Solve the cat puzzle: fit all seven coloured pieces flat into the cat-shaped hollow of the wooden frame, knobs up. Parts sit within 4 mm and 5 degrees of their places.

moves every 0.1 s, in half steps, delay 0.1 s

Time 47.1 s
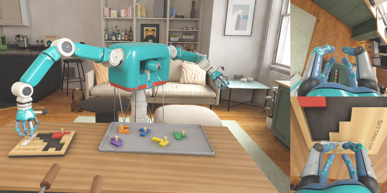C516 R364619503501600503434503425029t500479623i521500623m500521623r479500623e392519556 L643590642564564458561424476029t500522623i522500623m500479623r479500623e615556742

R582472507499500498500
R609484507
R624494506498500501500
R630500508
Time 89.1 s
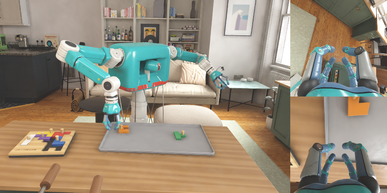C516 R469614513501600500583500445029t500479623i521500623m500522623r479500623e405529544 L643590642564565458561424476029t500522623i522500623m500479623r479500623e615556742

R626502523498428501500
R626502523498428501500
R626502523500428500500
R626500523500428500500
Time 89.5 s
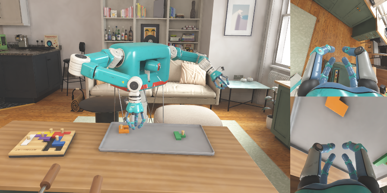C516 R496614517501600500600499496029t500479623i521500623m500522623r479500623e424543534 L643590642564565458561424476029t500522623i522500623m500479623r479500623e615556742

R624500524500428500500
R627504525500428500500e639538487
R627506525500428500500e645530498
R624508524498428501500
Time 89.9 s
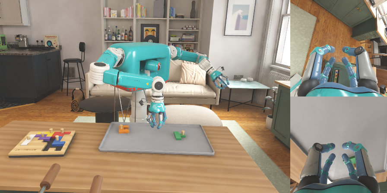C516 R524615521500600501587500549029t500479623i521500623m500522623r479500623e450549530 L643589642564564458561424476029t500522623i522500623m500479623r479500623e615555742

R620512524500428500500
R610512523499436498500
R591512521499446498500
R560508517499462498500
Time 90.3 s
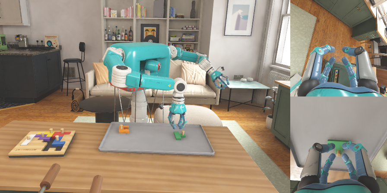C516 R548617525500600501555500584029t500479623i521500623m500522623r479500623e474553535 L643590642564565458561424476029t500522623i522500623m500479623r479500623e615555742

R530504511499480498500
R510502506497492499500
hold
R500500504500500500500
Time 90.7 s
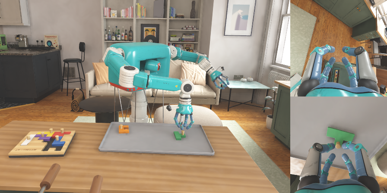C516 R552618526500600500546500589029t500479623i521500623m500522623r479500623e478553537 L643590642564565458561424476029t500522623i522500623m500479623r479500623e615555742

hold
hold
hold
hold
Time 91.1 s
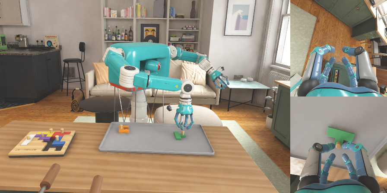C516 R553618526500600500546500589029t500479623i521500623m500522623r479500623e478553537 L643590642564565458561424476029t500522623i522500623m500479623r479500623e615555742

hold
R497500504
hold
hold
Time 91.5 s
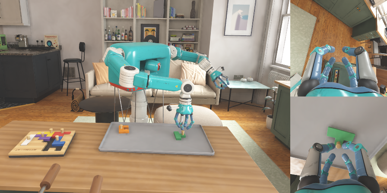C516 R552618526500600500546500589029t500479623i521500623m500522623r479500623e478553537 L643590642564565458561424476029t500522623i522500623m500479623r479500623e615555742

hold
R496504506
R496510505
R496518505
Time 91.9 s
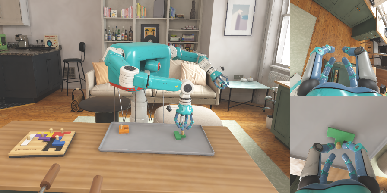C516 R552619526500600500546500589029t500479623i521500623m500522623r479500623e478554537 L643590642564565458561424476029t500522623i522500623m500479623r479500623e615555742

R496524506
R496524506
R497522504t500503500i497500500m500497500r503500500
R497516504t500502500i496500499m500496499r504500499
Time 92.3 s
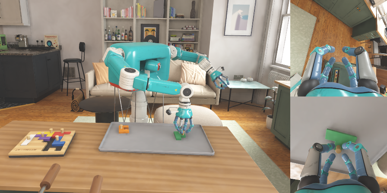C516 R552624526500600500546500589028t500479623i521500623m500521623r479500623e478556538 L643590642564565458561424476029t500522623i522500623m500479623r479500623e615555742

R498508505t500507497i488500495m500489495r512500495
R498502505t500501499i498500499m500498499r503500499
Rt500506497i491500496m500492496r509500496
Rt500507498i491500496m500491497r509500496
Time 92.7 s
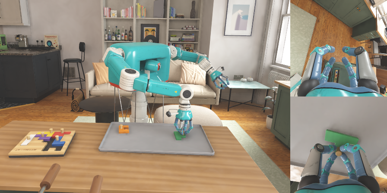C516 R552625526500600500546500589018t500484621i514500621m500515620r486500621e479557538 L643590642564565458561424476029t500522623i522500623m500479623r479500623e615555742

Rt500511494i484500491m500485492r515500491
Rt500510495i485500491m500486492r515500491
Ri485500491m500487492r515500491
hold
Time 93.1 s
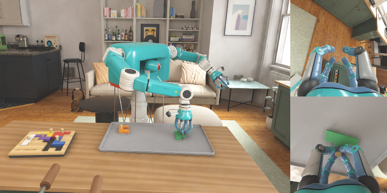C516 R552625526500600500546500589008t500489619i511500619m500510619r490500619e479557538 L643590642564565458561424476029t500522623i522500623m500479623r479500623e615555742

hold
R498494505
R498488505
R498476505
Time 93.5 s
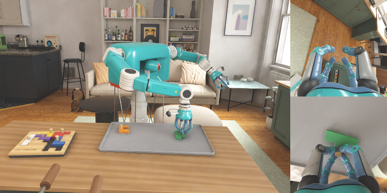C516 R552624526500600500546500589008t500489619i511500619m500510619r490500619e479557538 L643590642564565458561424476029t500522623i522500623m500479623r479500623e615555742

R496466506
R494458505500502500500
R484454504500508500500
R462458499500520500500e478480489
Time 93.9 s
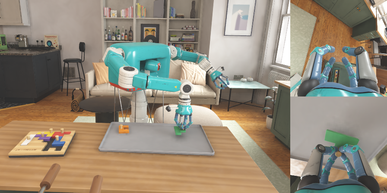C516 R551616526500600500549500587008t500489619i511500619m500510619r490500619e476553536 L643590642564565458561424476029t500522623i522500623m500479623r479500623e615555742

R435466495500534500500
R405478490500550500500
R386492488500560500500
R376498487500564500500
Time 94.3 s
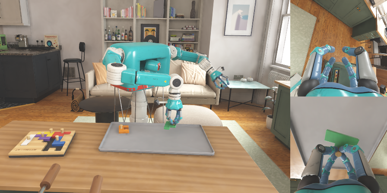C516 R532611523501600500575500566008t500489619i511500619m500510619r490500619e457548531 L643590642564565458561424476029t500522623i522500623m500479623r479500623e615555742

R372498487500566500500
R372498487503566501500
R374500486503566501500
R374500486500566500500
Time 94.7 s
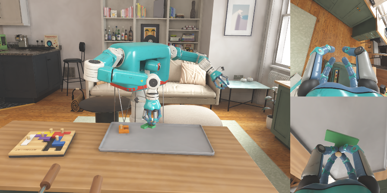C516 R504611518501600501598499522008t500489619i511500619m500510619r490500619e430544532 L643590642564565458561424476029t500522623i522500623m500479623r479500623e615555742

R372500487500566500500e416466525
R372500487500566500500
R373498484500566500500
R373498484501566502500
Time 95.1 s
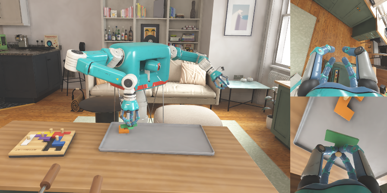C516 R477611514502600500596499472008t500489619i511500619m500510619r490500619e408532541 L643590642564565458561424476029t500522623i522500623m500479623r479500623e615556742

R371498485501566502500
R371500485500566500500
R371500485500566500500
R371498485500566500500
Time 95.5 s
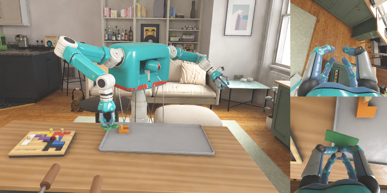C516 R449611510502600501571500429008t500489619i511500619m500510619r490500619e397518553 L643590642564564458561424476029t500522623i522500623m500479623r479500623e615556742

R371498485500566500500
R371500485500566500500
R371500485501564502500
R372500487501564502500
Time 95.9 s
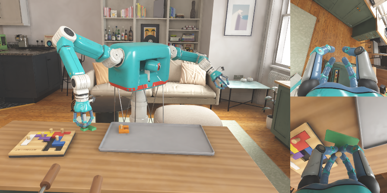C516 R422611506502600501528501404008t500489619i511500619m500510619r490500619e394508561 L643590642564565458561424476029t500522623i522500623m500479623r479500623e615556742

R372500487500566500500
R375502487500564500500
R382504488500560500500
R400512493500552500500
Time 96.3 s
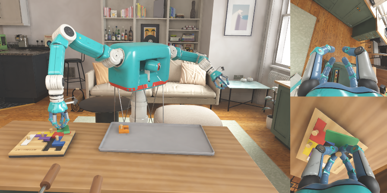C516 R394612502502600501479501402008t500489619i511500619m500510619r490500619e393508562 L643590642564564458561424476029t500522623i522500623m500479623r479500623e615556742

R423520494500540500500
R452528498500524500500
R477532503500512500500
R493530504
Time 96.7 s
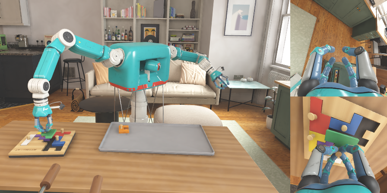C516 R383617500502600501459502409008t500489619i511500619m500510619r490500619e393514559 L643590642564565458561424476029t500522623i522500623m500479623r479500623e615556742

R498528505
R500520504
R500512504
hold
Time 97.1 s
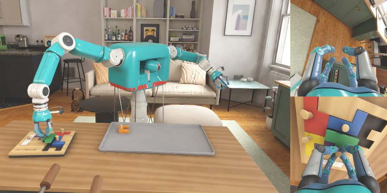C516 R383622500502600501459502409008t500489619i511500619m500510619r490500619e393517557 L643590642564565458561424476029t500522623i522500623m500479623r479500623e615556742

hold
hold
hold
hold
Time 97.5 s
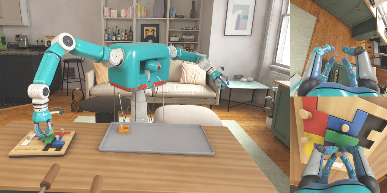C516 R383622500502600501459502409008t500489619i511500619m500510619r490500619e393517557 L643590642564565458561424476029t500522623i522500623m500479623r479500623e615556742

hold
hold
hold
hold
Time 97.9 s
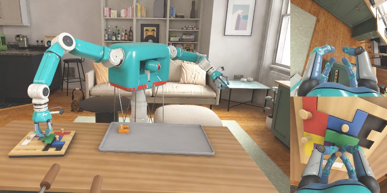C516 R383622500502600501459502409008t500489619i511500619m500510619r490500619e393517557 L643590642564565458561424476029t500522623i522500623m500479623r479500623e615556742

R499500507
hold
R499500507
hold
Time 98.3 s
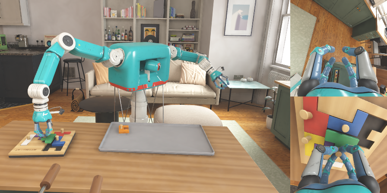C516 R383622500502600501459502409008t500489619i511500619m500510619r490500619e393516557 L643590642564565458561424476029t500522623i522500623m500479623r479500623e615556742

hold
hold
hold
hold
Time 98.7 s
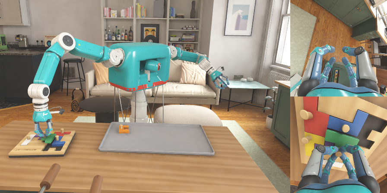C516 R383622500502600501459502409008t500489619i511500619m500510619r490500619e393516557 L643590642564565458561424476029t500522623i522500623m500479623r479500623e615556742

hold
hold
hold
R501502506501500497500t500507496i485501491m500487492r514501492
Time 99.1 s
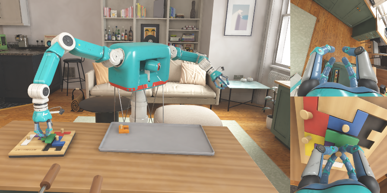C516 R383622500502600501459502409008t500489619i511500619m500510619r490500619e393516557 L643590642564565458561424476029t500522623i522500623m500479623r479500623e615556742

R501504506503498496500
R501504506501498497500
R501506506501498497500
R499508507
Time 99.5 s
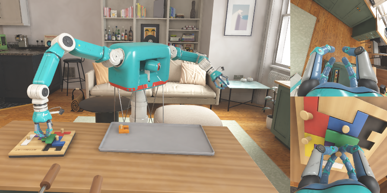C516 R383622500504600502459504409008t500489619i510500619m500510619r489500619e393517557 L643590642564565458561424476029t500522623i522500623m500479623r479500623e615556742

R499510507
R498510505
R500512504i486501491r514501491
R501512506i486501491r514501491
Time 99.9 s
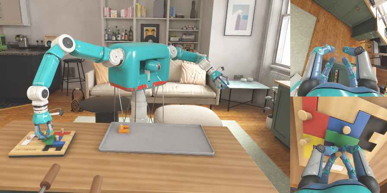C516 R383625500504600503459504409008t500489619i510500619m500510619r490500619e393519556 L643590642564565458561424476029t500522623i522500623m500479623r479500623e615556742

R499512507i486501491r514501492
Ri486501491r514501492
Ri486501491r514501492
Ri486501491r514501492
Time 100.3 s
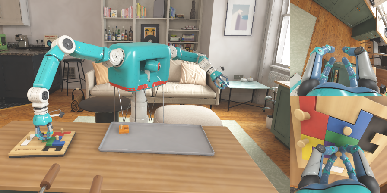C516 R383626501504600503459504409008t500489619i510500619m500510618r490500619e393520555 L643590642564565458561424476029t500522623i522500623m500479623r479500623e615556742

Ri486501492r514501492
Rt500506497i488501493m500490494r511501493
Rt500502499i495500498m500496498r505500498
Rt500499500i501500500m500501500r499500500
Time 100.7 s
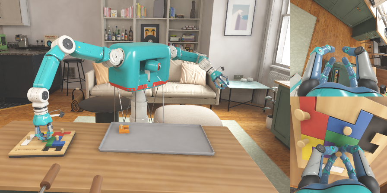C516 R383626501504600503459504409008t500489620i511500619m500510619r489500619e393520555 L643590642564565458561424476029t500522623i522500623m500479623r479500623e615556742

Rt500498500i502500500m500502500r498500500
Rt500497500i503500500m500503500r497500500
Rt500496500i503500500m500503500r496500500
Rt500497500i503500500m500503500
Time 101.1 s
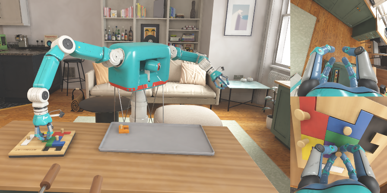C516 R383626501504600503459504409014t500485620i514500620m500513619r486500620e393520555 L643590642564565458561424476029t500522623i522500623m500479623r479500623e615556742

Rt500496501i505500501m500505501r495500501
Rt500495502i507500502m500507503r494500502
Rt500494503i507500503m500507504r493500503
Rt500495502m500506503
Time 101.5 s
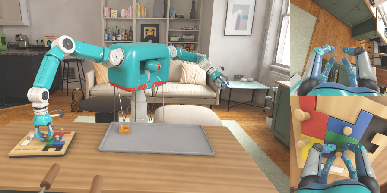C516 R383626501504600503459504409026t500480621i520500621m500520621r480500621e393520555 L643590642564565458561424476029t500522623i522500623m500479623r479500623e615556742

Ri504500502r496500502
Rt500498501m500503501
hold
R500496504r499500500
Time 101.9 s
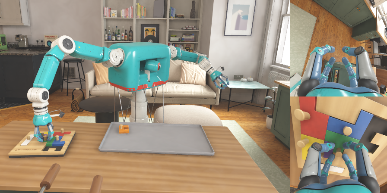C516 R383626501504600503459504409033t500477623i523500623m500523623r477500623e393520555 L643590642564565458561424476029t500522623i522500623m500479623r479500623e615556742

R500490504
R501478506
R505466509t500502500i498500500m500497500r502500500
R519460511t500504498i494500498m500494498r506500498
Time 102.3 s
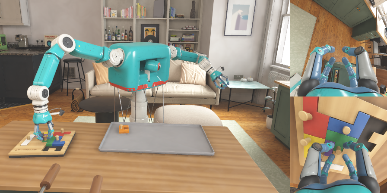C516 R383621501504600503459504409034t500477623i523500623m500524623r476500623e393516557 L643590642564565458561424476029t500522623i522500623m500479623r479500623e615556742

R539460516t500502500i498500500m500498500r502500500
R563470522498500501500t500505499i494500498m500494498r506500498
R582484528t500500501i501500501m500501501r499500501
R596494534
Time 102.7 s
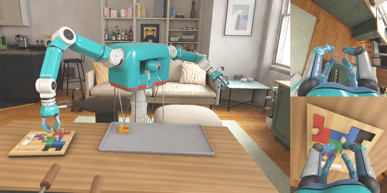C516 R396615505503600502459503409024t500481622i519500622m500519622r481500622e394508561 L643590642564564458561424476029t500522623i522500623m500479623r479500623e615556742

R602498538
R605500543498500501500
R605502548t500499500
R606502554499500503500
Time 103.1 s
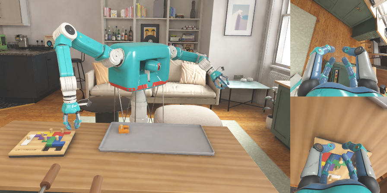C516 R419614513503600501460502409028t500479623i521500623m500521623r479500623e395505562 L643590642564565458561424476029t500522623i522500623m500479623r479500623e615556742

R606502558
R608504562498500501500
R610506567498500501500
R612510571
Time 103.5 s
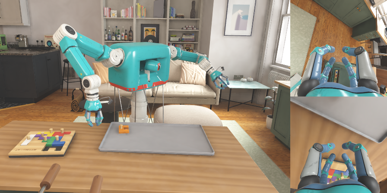C516 R443615526502600501460502408029t500479623i521500623m500521623r479500623e396509559 L643590642564565458561424476029t500522623i522500623m500479623r479500623e615556742

R611514572498502501500
R600516568496502502500e531608433
R584516560
R561512545
